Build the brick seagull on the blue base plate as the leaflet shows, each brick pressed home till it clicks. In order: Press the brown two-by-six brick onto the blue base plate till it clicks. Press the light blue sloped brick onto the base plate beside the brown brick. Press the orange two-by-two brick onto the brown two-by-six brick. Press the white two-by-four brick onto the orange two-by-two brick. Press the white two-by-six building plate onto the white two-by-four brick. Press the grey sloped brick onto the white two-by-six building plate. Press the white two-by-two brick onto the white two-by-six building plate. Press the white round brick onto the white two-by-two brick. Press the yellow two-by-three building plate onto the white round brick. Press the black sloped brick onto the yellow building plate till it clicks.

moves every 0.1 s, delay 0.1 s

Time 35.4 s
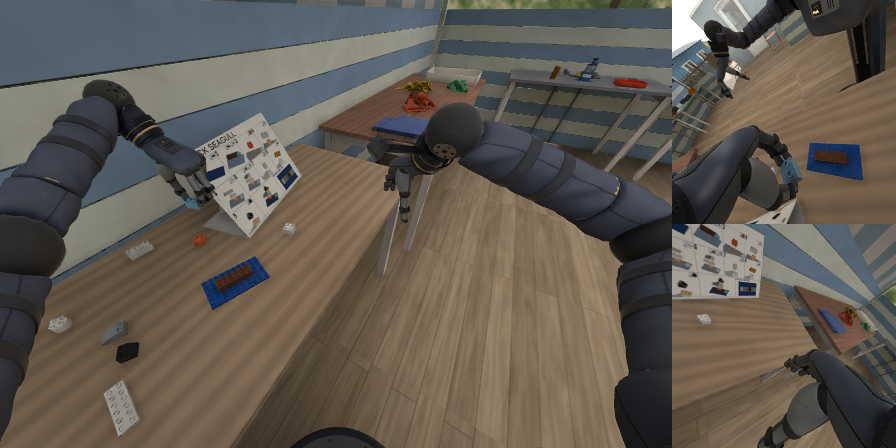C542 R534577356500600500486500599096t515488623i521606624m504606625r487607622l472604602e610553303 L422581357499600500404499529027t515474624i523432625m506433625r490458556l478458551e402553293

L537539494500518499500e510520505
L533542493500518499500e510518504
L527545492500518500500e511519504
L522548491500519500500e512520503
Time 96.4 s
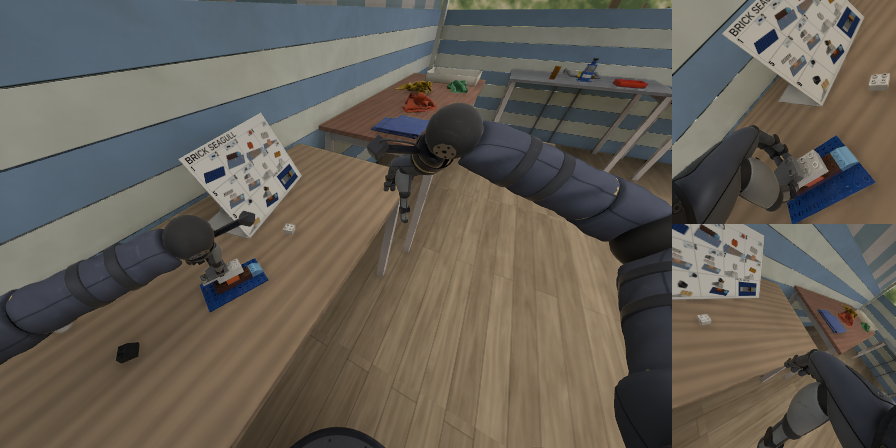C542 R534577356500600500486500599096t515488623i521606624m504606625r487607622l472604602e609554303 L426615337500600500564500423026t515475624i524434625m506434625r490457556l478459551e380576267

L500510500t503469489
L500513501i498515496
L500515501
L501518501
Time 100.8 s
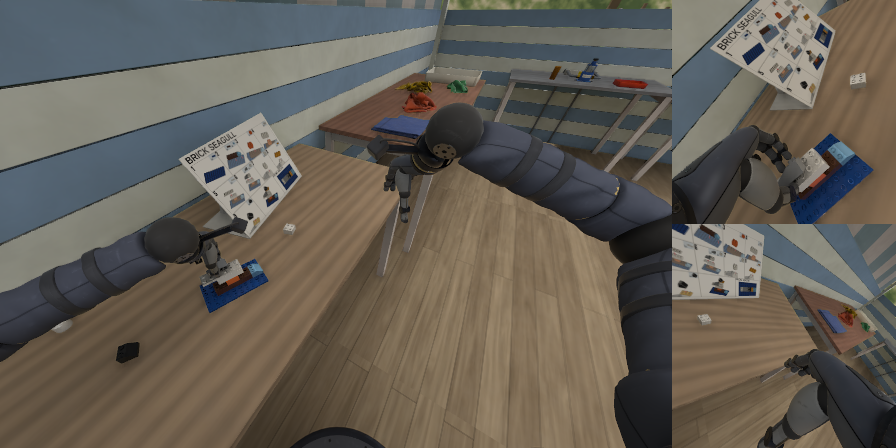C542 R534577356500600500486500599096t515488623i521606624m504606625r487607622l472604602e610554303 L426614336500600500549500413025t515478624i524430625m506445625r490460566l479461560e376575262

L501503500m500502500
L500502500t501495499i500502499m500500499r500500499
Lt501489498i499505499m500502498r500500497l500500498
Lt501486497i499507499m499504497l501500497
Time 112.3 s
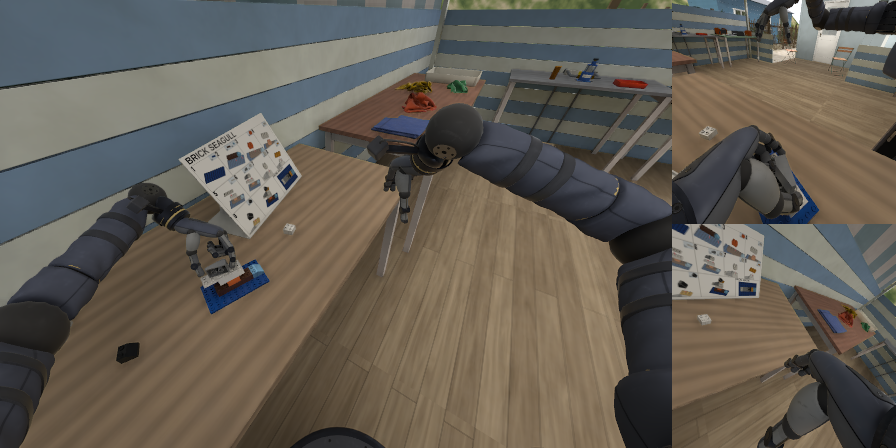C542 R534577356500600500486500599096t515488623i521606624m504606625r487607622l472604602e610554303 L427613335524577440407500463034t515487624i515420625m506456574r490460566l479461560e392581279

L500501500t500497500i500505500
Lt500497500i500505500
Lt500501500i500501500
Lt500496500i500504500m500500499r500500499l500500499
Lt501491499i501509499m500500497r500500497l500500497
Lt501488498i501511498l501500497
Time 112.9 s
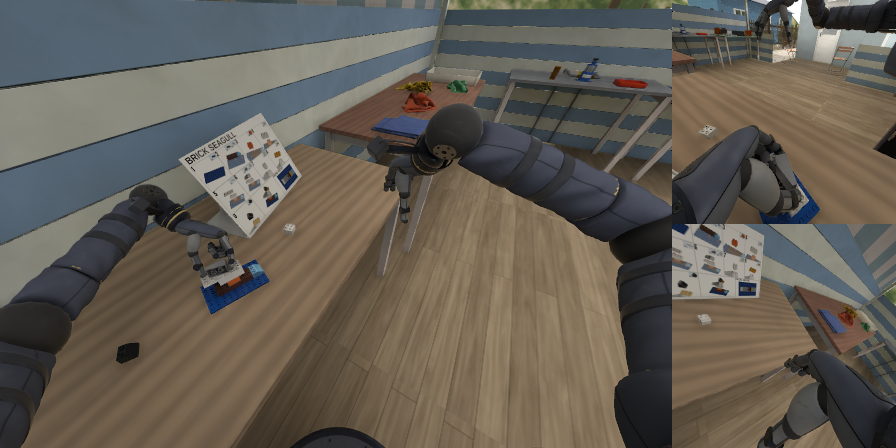C542 R534577356500600500486500599096t515488623i521606624m504606625r487607622l472604602e610554303 L427614335524577441407500463028t515484624i515425626m506456573r490460565l478461558e392581279

Lm500500497r500500497
L500499500t500487498i501512498m500500497r500500497l501499498
L500497500m500500497l501499498
L500493500m500500497r500500497l500500498
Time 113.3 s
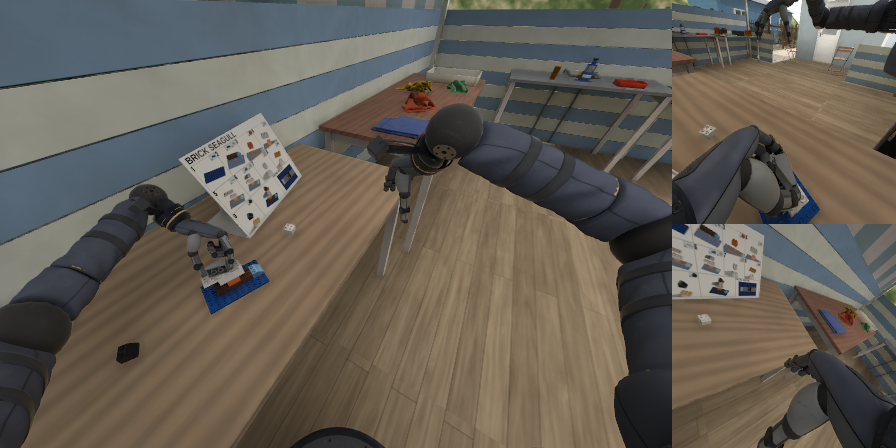C542 R534577356500600500486500599096t515488623i521606624m504606625r487607622l472604602e610554303 L427613335524577440407500463027t515483624i515425625m506456569r490460561l479460555e392581279

L499488499504500502500m500500497r500500497l500500498
L498484498509500504500e485491490
L496481497514500505500m500500497r500499497l500499498
L492480496517500506500
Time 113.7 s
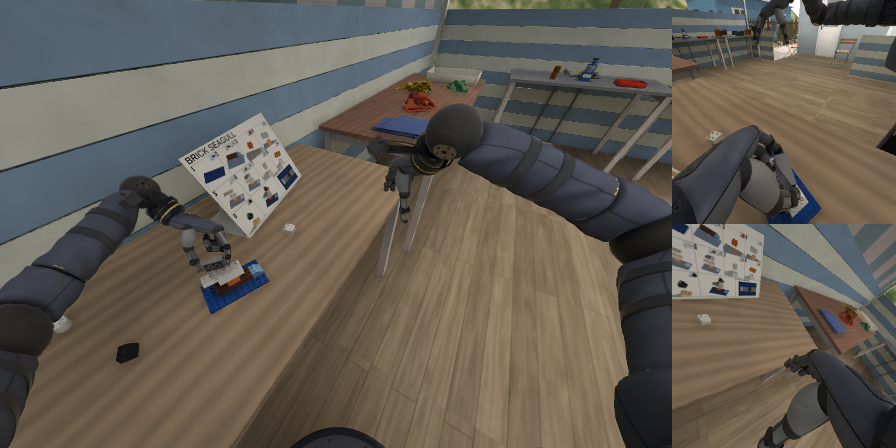C542 R534577356500600500486500599096t515488623i521606624m504606625r487607622l472604602e610554303 L426606334518587454407500463027t515483624i515425625m506456565r490460558l479459553e386578275

L486484495517500506500
L481490495517500506500m500499498r500499499l500499499
L479496495518500506500
L479501494518500507500
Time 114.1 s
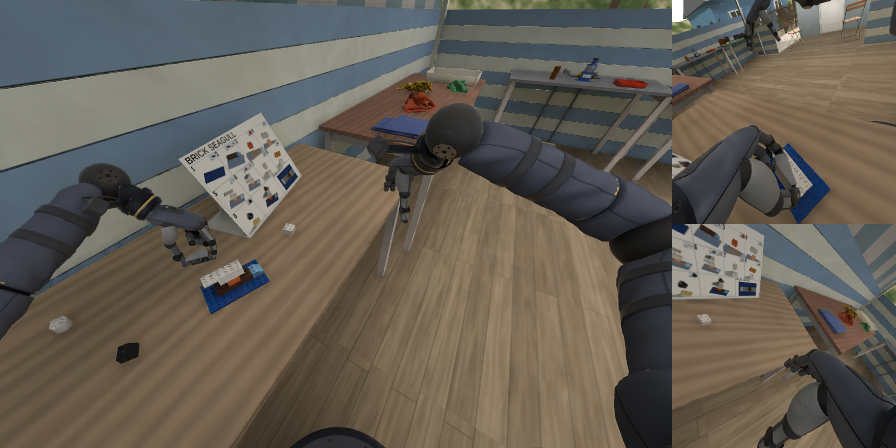C542 R534577356500600500486500599096t515488623i521606624m504606625r487607622l472604602e610554303 L417603333509597479407500463028t515483624i515425625m506455563r490459557l478458551e378575264

L479506494517500507500t501488499r499499499
L480509494517500506500
L481510495518500506500
L481512495518500507500
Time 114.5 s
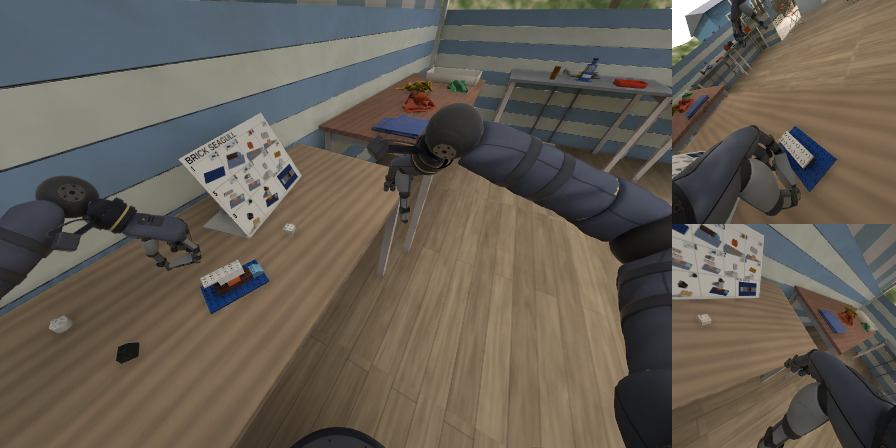C542 R534577356500600500486500599096t515488623i521606624m504606625r487607622l472604602e610554303 L409606332499600502407500463028t515483625i515425625m506455563r490458556l478458551e371574250

L482514495518500507500
L483515495518500506500
L485516495518500506500
L486517495518500507500
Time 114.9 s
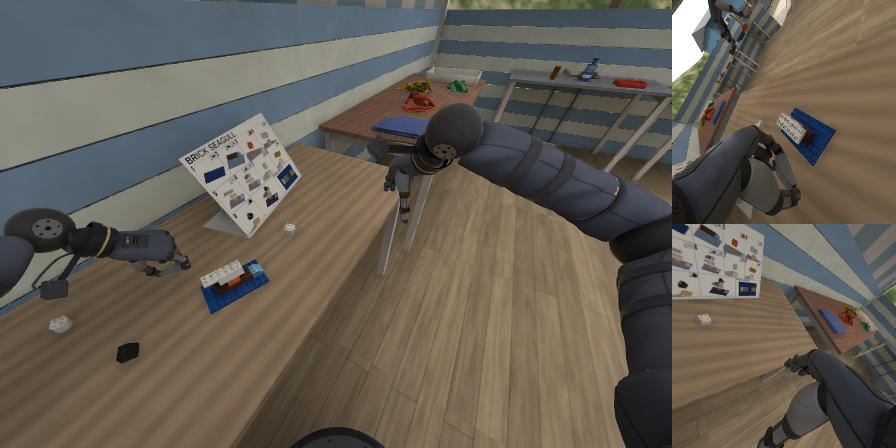C542 R534577356500600500486500599096t515488623i521606624m504606625r487607622l472604602e610554303 L401614330487594532407500463028t515483625i515425625m506455563r490458556l478458551e366570234

L487519495517500507500
L488520496517500506500
L490522497518501506500
L492523497518500506500
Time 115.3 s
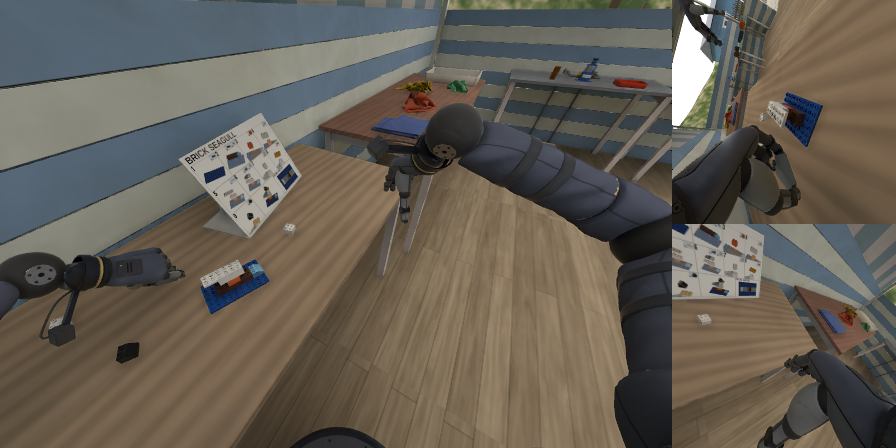C542 R534577356500600500486500599096t515488623i521606624m504606625r487607622l472604602e610554303 L395623329478581555407500463028t515483625i515425625m506455563r490458556l478458551e364564223

L494523497517500506500
L496522498515500506500
L498520499512500504500
L499516499508500503500
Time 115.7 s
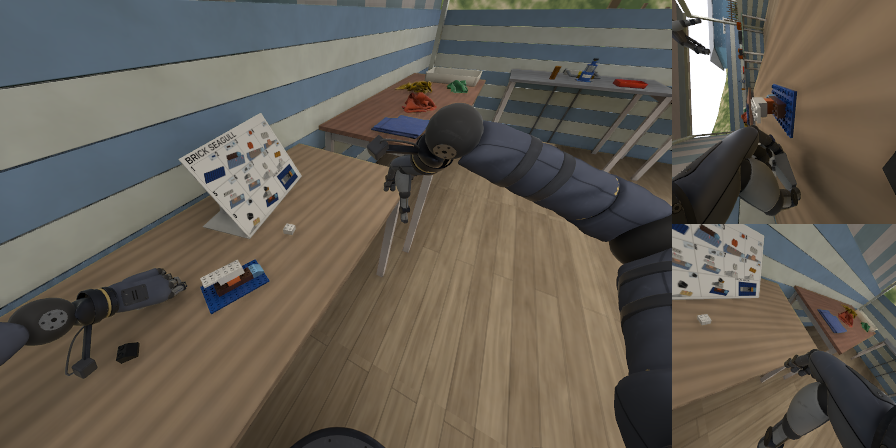C542 R534577356500600500486500599096t515488623i521606624m504606625r487607622l472604602e610554303 L394631329473566570407500463028t515483625i515425625m506455563r490458556l478458551e364563219

L499511500
L500509500
L500506500501500500500
L500503500t501491499i501509499r500499500
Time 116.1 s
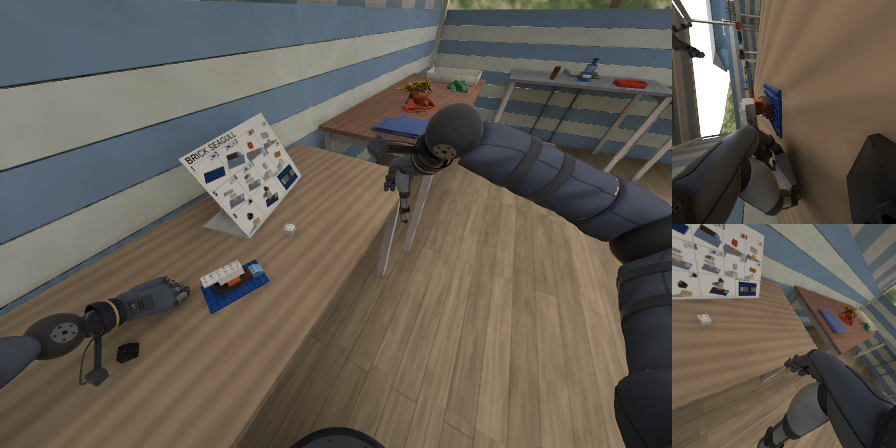C542 R534577356500600500486500599096t515488623i521606624m504606625r487607622l472604602e610554303 L393635329472564571407500463028t514483625i515425625m506455563r490458556l478458551e365566219

Lt500497500i500503500
Lt500501500i500499500r500501500
L500501500t500502500i500498500r500501500
Lt500503500i500497500
Lt501504500i501496500
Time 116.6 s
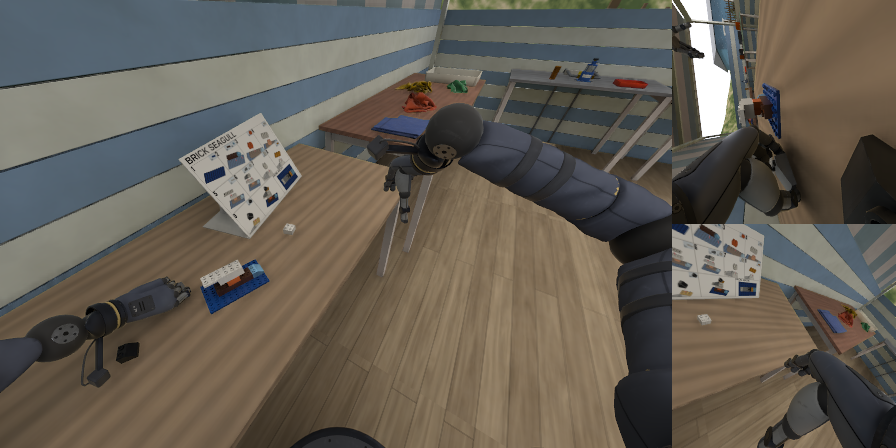C542 R534577356500600500486500599096t515488623i521606624m504606625r487607622l472604602e610554303 L393635329472564571407500463032t514486625i515423625m506455563r490458556l478458551e365566219

Lt501507500i501492500m500501505r500500503l501502502
Li501492500m500502507r500501504l500501503
Li500493500m500501508r500501507l500502506
Lt501502500i500495500m500500506
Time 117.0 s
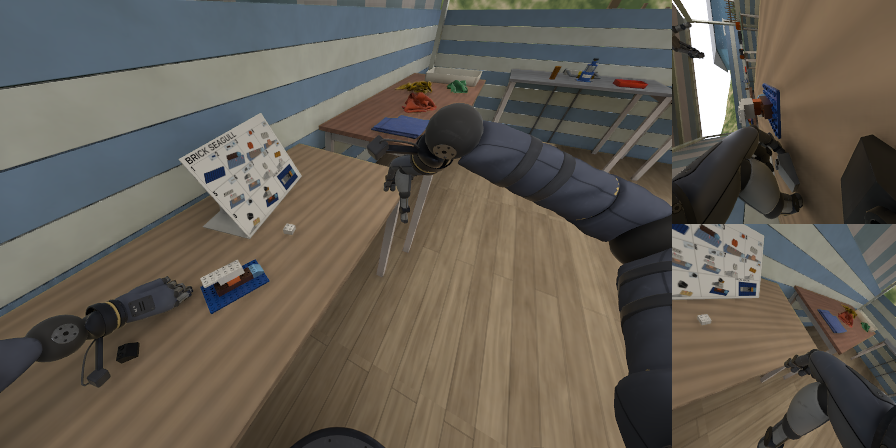C542 R534577356500600500486500599096t515488623i521606624m504606625r487607622l472604602e610554303 L393635329472564571407500463041t514492625i515415625m506457571r490460562l478460556e365566219

Lm500499504r500500504l500500503
Lt501498500i500502500r500500503l501500503
L500499500t502493500i501508500m500499500r500500501l501500501
L500496500t501488499i501513499m500500497r500500497l501500498
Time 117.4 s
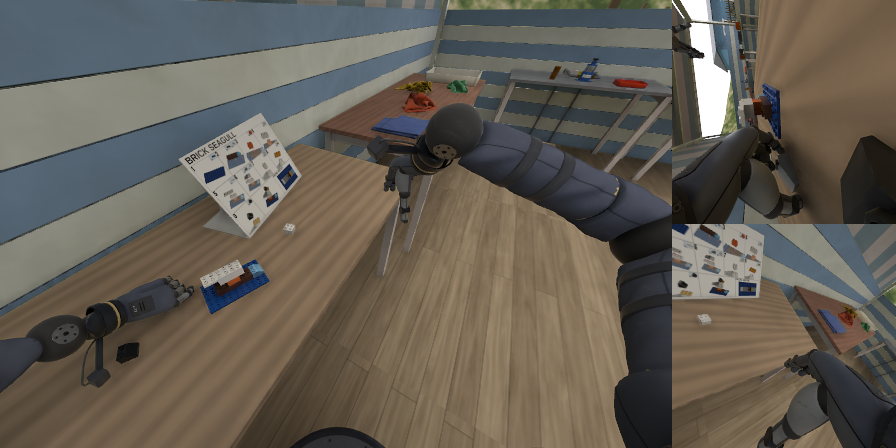C542 R534577356500600500486500599096t515488623i521606624m504606625r487607622l472604602e610554303 L393635329472564571407500463039t514490625i515416625m506456573r490460565l479461559e365566219

L500491500t501488499i501512499r500500497
L500486500t500504500i500495500m500501502r500500502l500500501
L500482500r500500502l500500502
L500481500m500500503r500500502
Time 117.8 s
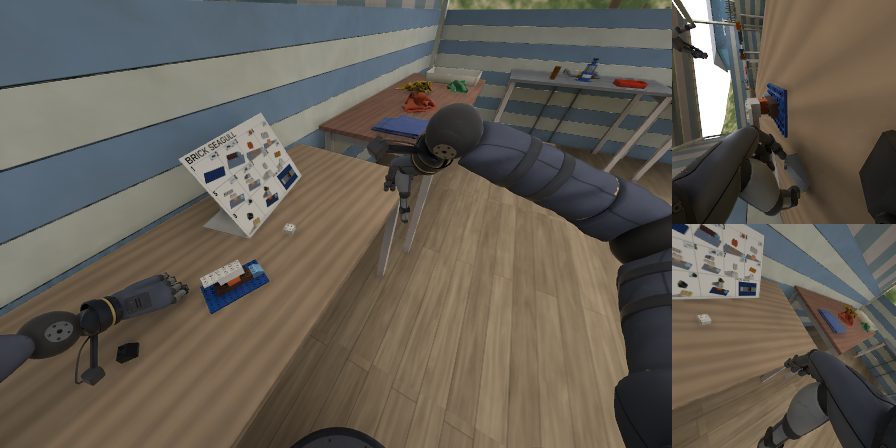C542 R534577356500600500486500599096t515488623i521606624m504606625r487607622l472604602e610554303 L393628329472564571407500463036t515488624i515418625m506457574r490460565l478461559e364562219

L500483500r500500501l500500501
L500490500
hold
hold
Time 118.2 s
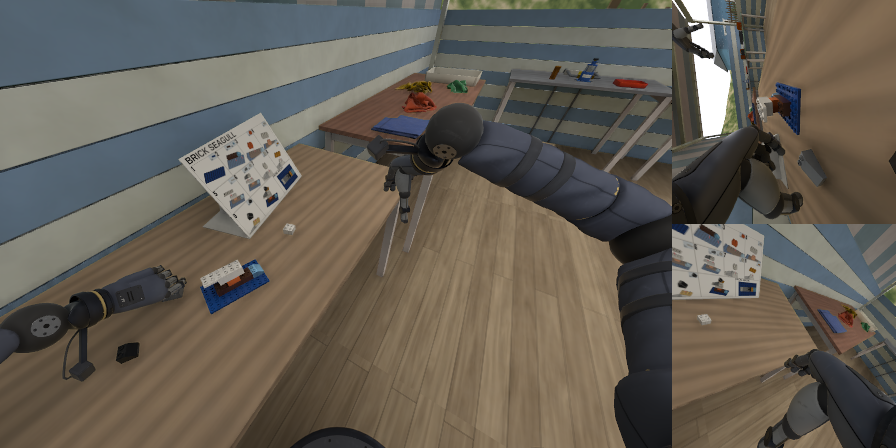C542 R534577356500600500486500599096t515488623i521606624m504606625r487607622l472604602e610554303 L393625329472564571407500463038t515490624i515417625m506457574r490460566l478461559e364558218

hold
Lt500501500i500499500
Lt500506500i501493501m499499511
Lt500513501i504487501m499487534
Lt500514500i505481499m499456547
L500499500t501512499i506488499m501443537
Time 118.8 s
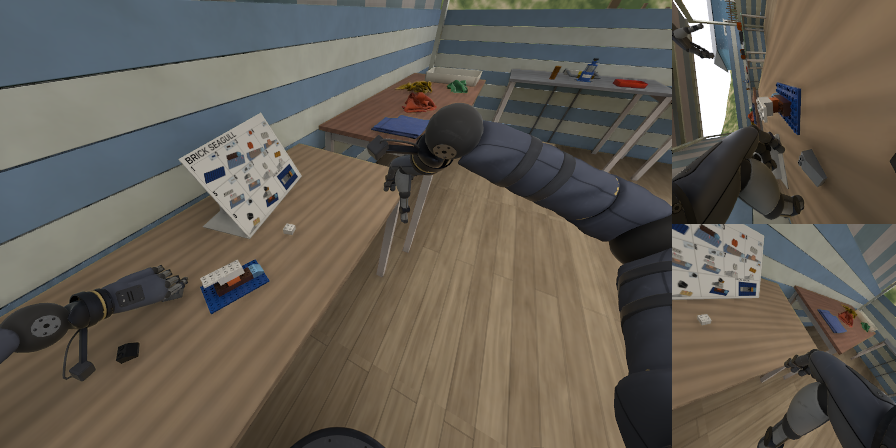C542 R534577356500600500486500599096t515488623i521606624m504606625r487607622l472604602e610554303 L393625329472564571407500463064t515502625i519402626m505443610r490460566l478461559e364559218

Lt500511497i505492498m501451515
Lt500508498m501478502
Lm501491499
Lt500501500
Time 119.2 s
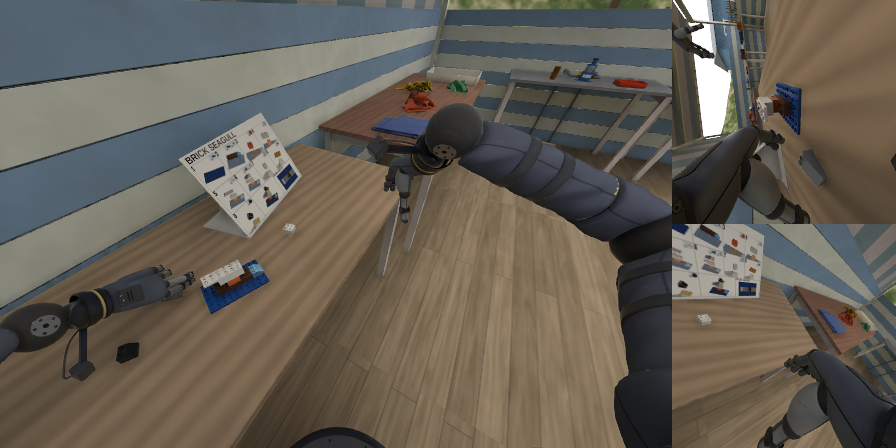C542 R534577356500600500486500599096t515488623i521606624m504606625r487607622l472604602e610554303 L393624329472564571407500463096t515512623i524395624m506396626r490460566l478461559e364558218

hold
L501500500499499500500t500490502i500507501m500504500
L501500500498497499500t500483501i500516501m500512500
L501500501497495499500i500515501m500512500
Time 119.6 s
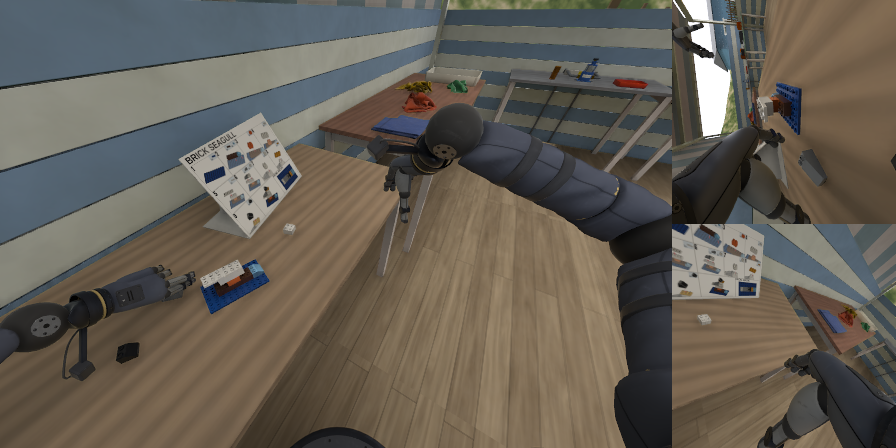C542 R534577356500600500486500599096t515488623i521606624m504606625r487607622l472604602e610554303 L393624329471565570408500462094t515507624i524399625m507396625r490460566l478461559e364559218

L502499501495492498500t500489500i500512500m500512500
L501498502494488497500t500486500i500512500m500512500
L500498502493485496500t500492500i500512500m500512500
L500498503493484495500t500494500i500505500m500512500
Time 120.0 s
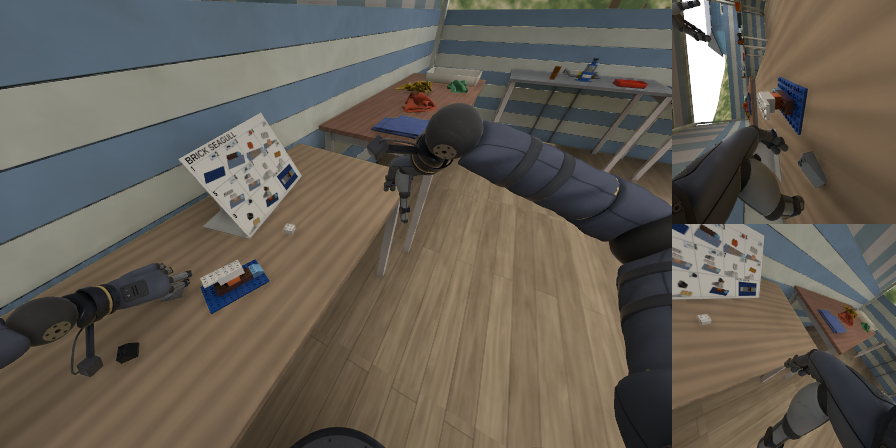C542 R534577356500600500486500599096t515488623i521606624m504606625r487607622l472604602e610554303 L394624329464571561414500449058t515489624i524418625m507413625r490460566l478461559e364562219

L501498503493484495500t500497500i500504500m500505500
L501498502493484494500t500497500m500505500e502513507
L500497502494484494500t500497500
L500498502494484494500t500497500i500502500m500503500
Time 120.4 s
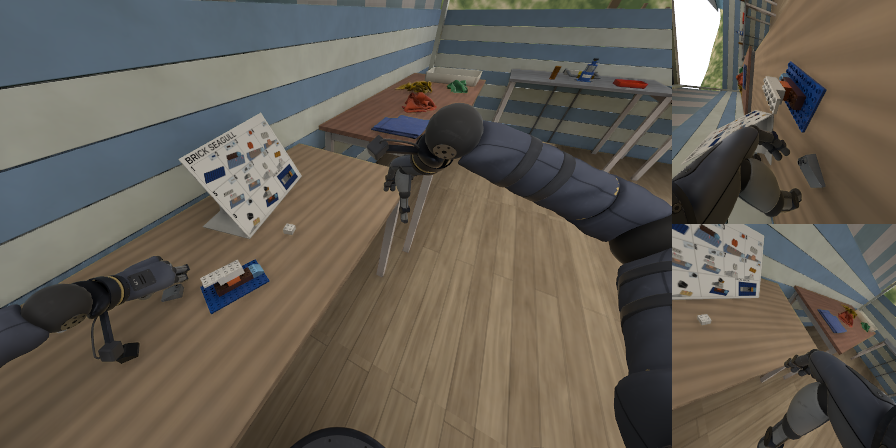C542 R534577356500600500486500599096t515488623i521606624m504606625r487607622l472604602e610554303 L393624330458580543429500430047t515484624i524423625m506422625r490460566l478461559e365568222

L501498502494484493500t500499500i500501500m500501500
L500499502495485493500
L500498503495485493500
L500499502495485493500
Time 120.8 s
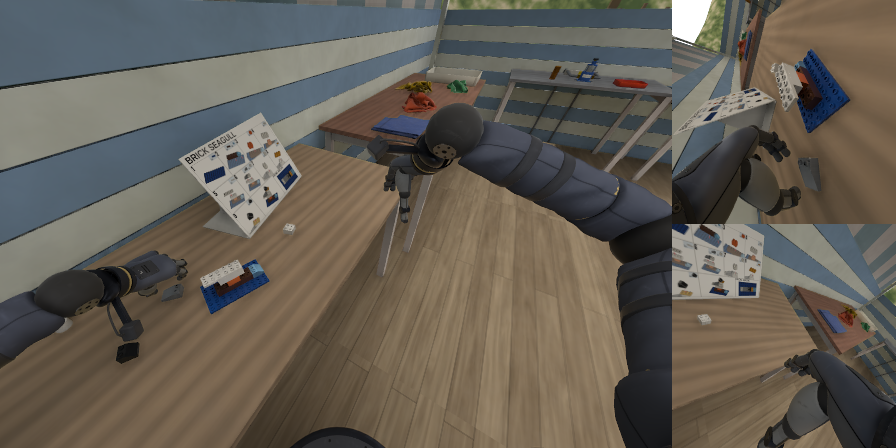C542 R534577356500600500486500599096t515488623i521606624m504606625r487607622l472604602e610554303 L394623330459588524450500413044t515483624i524424625m506424625r490460566l478461559e367574226

L500499502496485492500
L499499502497484492500
L499498502497484492500
L499498502497485492500
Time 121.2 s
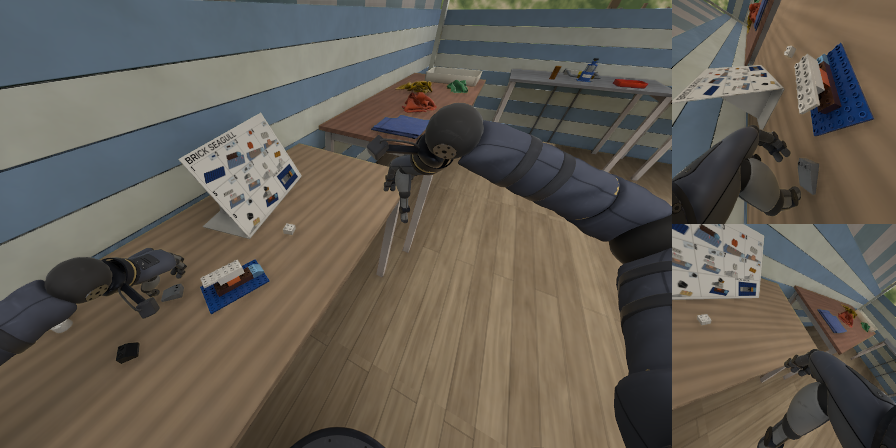C542 R534577356500600500486500599096t515488623i521606624m504606625r487607622l472604602e610554303 L393623330466593511469500405044t515483624i524424625m506424625r490460566l478461559e368579230

L499499501498485492500
L500499501499485492500
L499499501499485492500
L499499501499485491500
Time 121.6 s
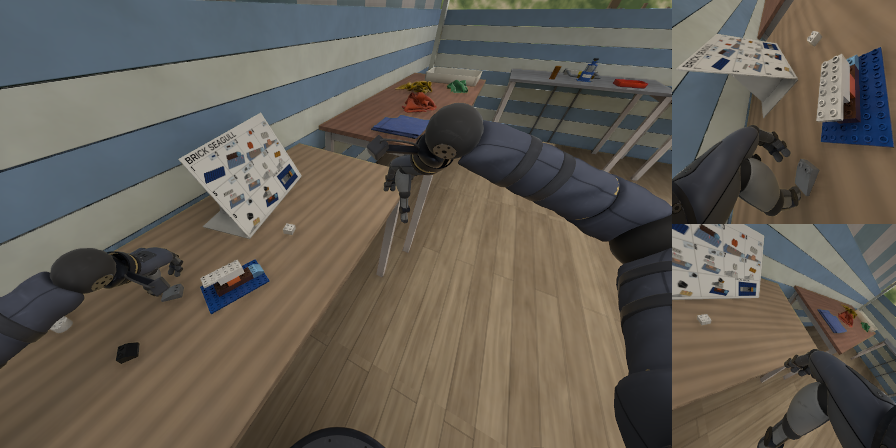C542 R534577356500600500486500599096t515488623i521606624m504606625r487607622l472604602e610554303 L394623330476597502492500400044t515483624i524424625m506424625r490460566l478461559e370582232

L499499501500484491500e502503503
L499499501501484491500
L499499501501485492500
L499500501501486492500
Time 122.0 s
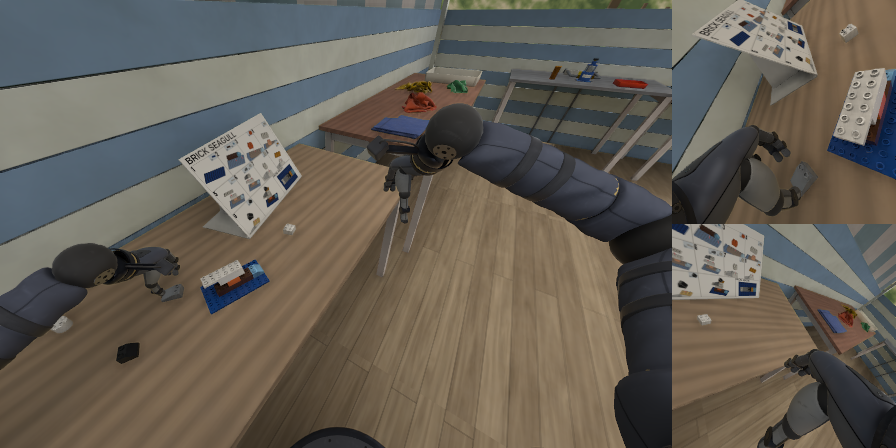C542 R534577356500600500486500599096t515488623i521606624m504606625r487607622l472604602e610554303 L394623331490599499516500401044t515483624i524424625m506424625r490460566l478461559e371584234

L499500501501488493500
L499500500502491495500
L500500500501494497500
L500500500
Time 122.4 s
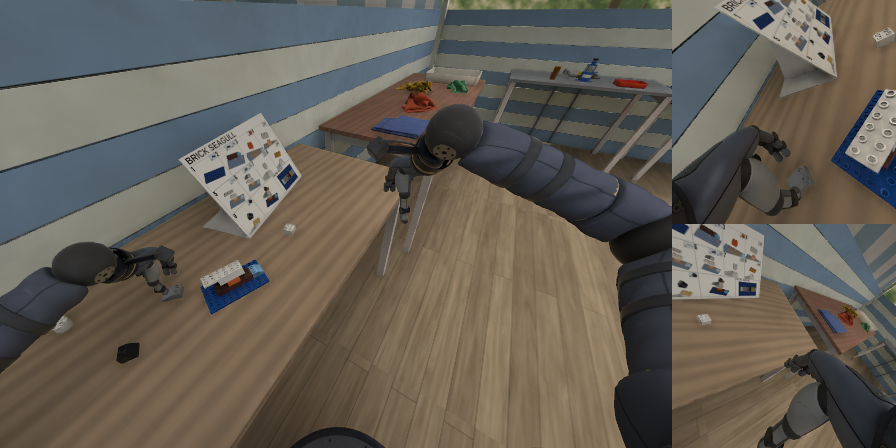C542 R534577356500600500486500599096t515488623i521606624m504606625r487607622l472604602e610554303 L394623331499600500532500405044t515483624i524424625m506424625r490460566l478461559e372586233

hold
hold
L499506499
L499512498500501500500
